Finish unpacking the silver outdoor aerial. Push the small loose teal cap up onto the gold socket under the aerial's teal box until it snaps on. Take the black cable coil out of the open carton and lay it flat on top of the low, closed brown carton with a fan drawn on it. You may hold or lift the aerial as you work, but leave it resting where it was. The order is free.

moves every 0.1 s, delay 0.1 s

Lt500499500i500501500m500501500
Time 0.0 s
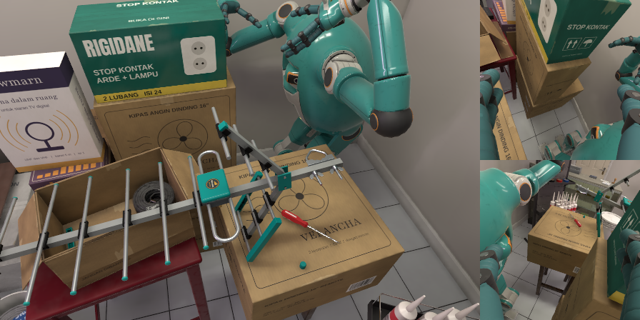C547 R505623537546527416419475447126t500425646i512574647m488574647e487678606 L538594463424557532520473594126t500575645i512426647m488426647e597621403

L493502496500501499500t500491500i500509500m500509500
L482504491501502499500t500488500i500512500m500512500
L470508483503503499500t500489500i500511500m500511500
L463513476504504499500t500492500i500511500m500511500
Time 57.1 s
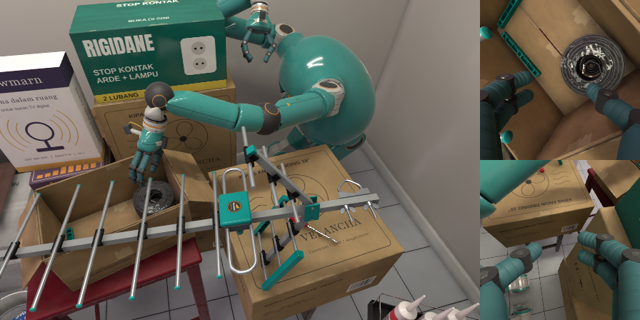C547 R519637503496569428401487494039t500471645i512527646m488527647e474639584 L437668396473592471527536589060t500539645i512462646m488462646e521642428

L492527496507499501500
L494529495505500500500
L496529494
L498528493501500500500
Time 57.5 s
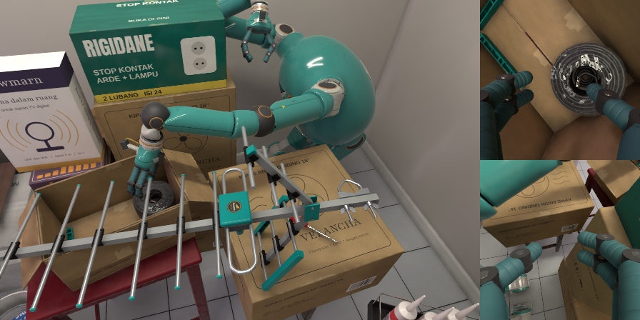C547 R519637503496569428401487494039t500471645i512527646m488527647e474639584 L433680394472594480526527593060t500539645i512462646m488462646e517647430

L498526492502500500500
L498524493
L499522495501501500500
L500519495
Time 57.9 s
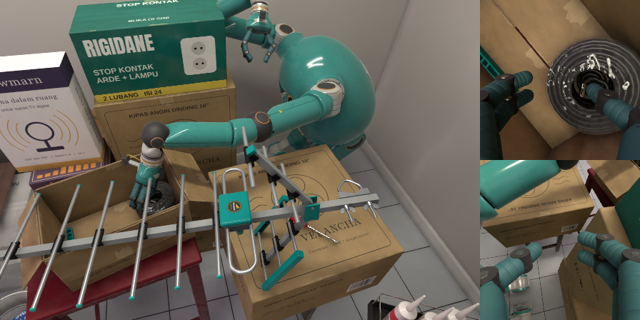C547 R519637503496569428401487494039t500471645i512527646m488527647e474639584 L432691392472594483526525593060t500539645i512462646m488462646e516652429

L500517495501500500500
L499516496
L499517495500500499500t500500501
L499514495t500500501
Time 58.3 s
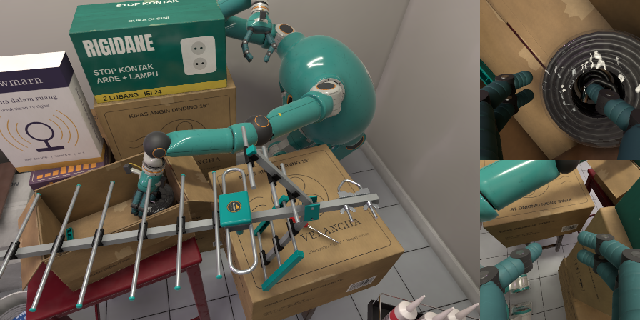C547 R519637504496569427401487494039t500471645i512527646m488527647e474639585 L433698390472595485527523593061t500540645i512462646m488462646e516655429

R500500500 L499503499500500500500
hold
hold
hold
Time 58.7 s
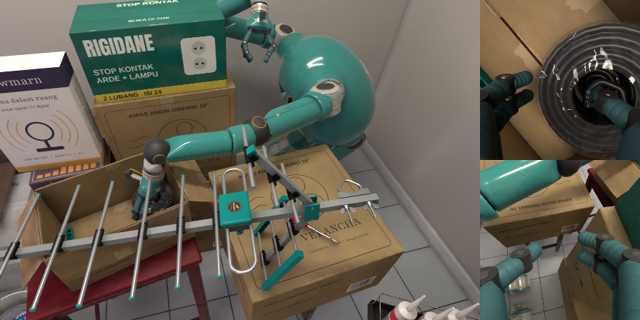C547 R519637504496569428401487494039t500471645i512527646m488527647e474640585 L433701389472595485527523594060t500539645i512462646m488462646e515656430

hold
hold
L499500498499500501500t500492500i500508500m500508500
L498501497t500488500i500512500m500512500
L499501498499500501500t500501500i500512500m500512500
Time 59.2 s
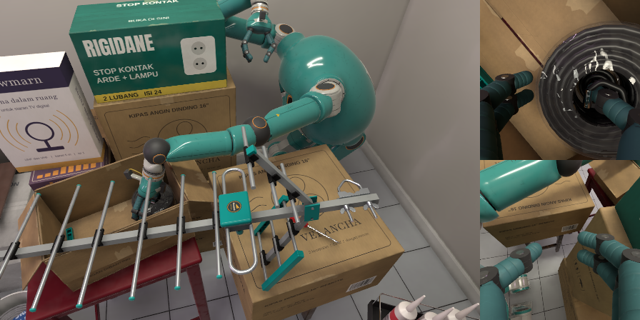C547 R519637504496569428401487494039t500471645i512527646m488527647e474639585 L432701389472595484527524593059t500539646i512463646m488463646e515656430

L499501499i500512500m500512500
Lt500491498i500504499m500503499
Lt500474494i500509497m500508497
Lt500463488i500516494m500515494
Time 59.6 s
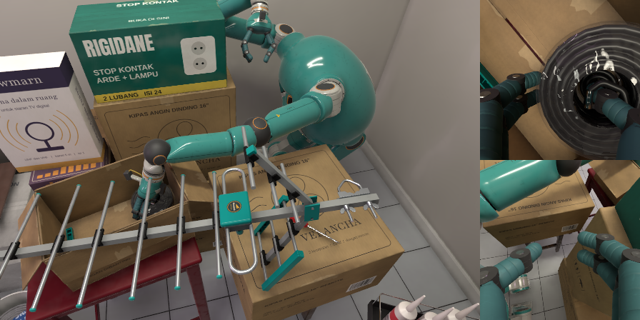C547 R519637503496569428401487494039t500471645i512527646m488527647e474640585 L432702388471594483526525593048t500538646i512473647m488474647e516657430

Lt500465487i500522493m500521493
Lt500468487i500524492m500523492
L500498500m500523493
L499492499497500500500
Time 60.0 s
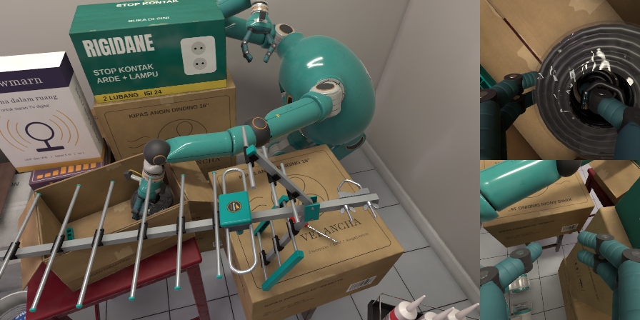C547 R519637503496569428401487494039t500471645i512527646m488527647e474640585 L432702388471594484527524593043t500532645i512471646m488472646e515657430

L498485498495499501500t500469488
L497479499495499501500
L498477498495499501500
L498476498494499501500
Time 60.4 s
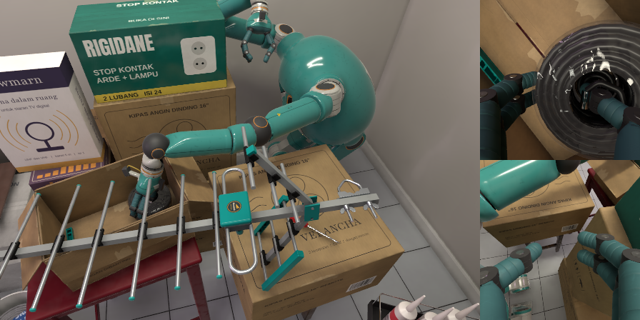C547 R519637503496569428401487494039t500471645i512527646m488527647e474640585 L431697387471593478526530592043t500531645i512471646m488472646e516654430

L498476498494499501500
L498478499496499501500
L498481499497499501500
L500489500
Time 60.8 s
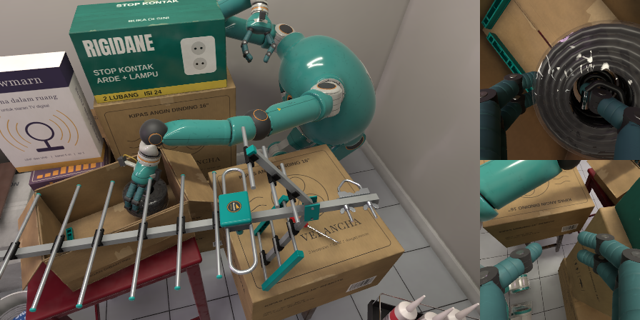C547 R519637503496569428401487494039t500471645i512527646m488527647e474639585 L430687386470590470524538589043t500531645i512471646m488472646e515650432

hold
L501499500500500500500
L500499500
hold
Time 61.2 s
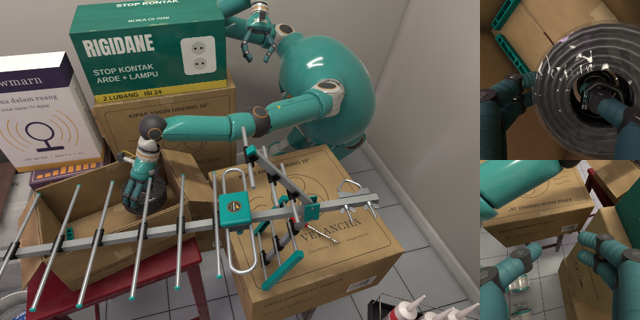C547 R519637503496569428401487494039t500471645i512527646m488527647e474640585 L430684386470590468523540589043t500531645i512471646m488472646e515649432

hold
L501488500498501500500
L503477499496502501500
L504470499496502502500
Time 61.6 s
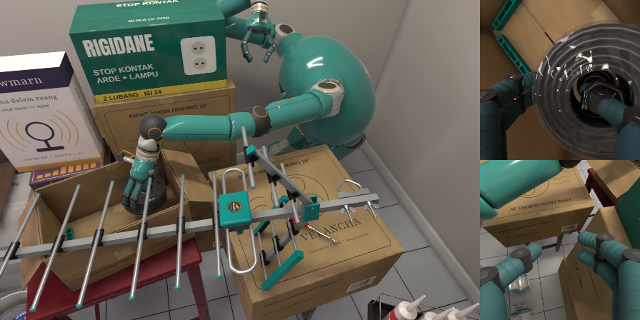C547 R519637503496569428401487494039t500471645i512527646m488527647e474640585 L430682386469589467524541588043t500532645i512471646m488472646e515648432

L504471499497501502500
L502472502498501502500
L501473504499501502500
L500475506499500503500
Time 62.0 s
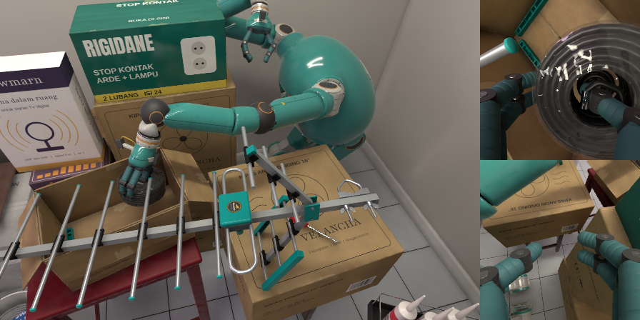C547 R519637503496569428401487494039t500471645i512527646m488527647e474640585 L431670386466586463524546585043t500532645i512471646m488472646e518643431

L499476507499500503500
L499476506500501503500
L500476507502501503500
L501473509502501504500
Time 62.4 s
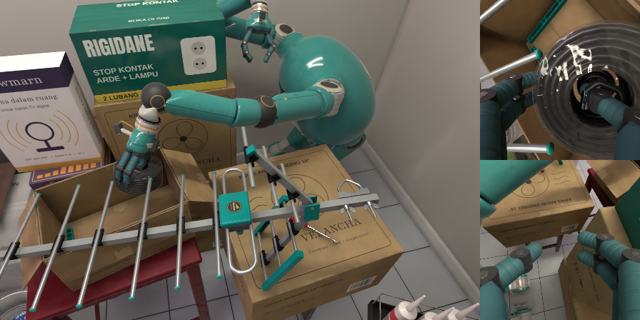C547 R519637503496569428401487494039t500471645i512527646m488527647e474640585 L430660388462584462523548584043t500532645i512471646m488472646e518638432

L502471510501502504500
L506470512502502504500
L511472514503501503500
L522486513503500502500
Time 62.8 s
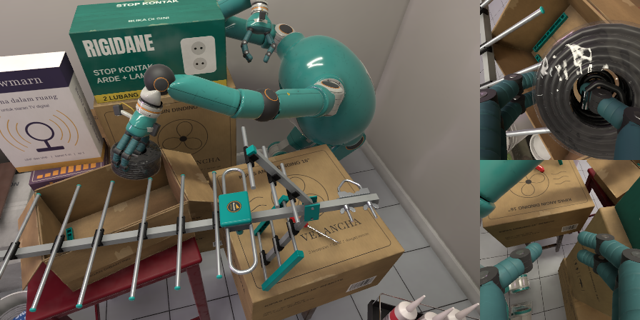C547 R519637503496569428401487494039t500471645i512527646m488527647e474640585 L431647392456583465522548585043t500531645i512471646m488472646e521633432

L531501511505499500500
L539510509506499499500
L543512511506499500500
L549514513505499501500
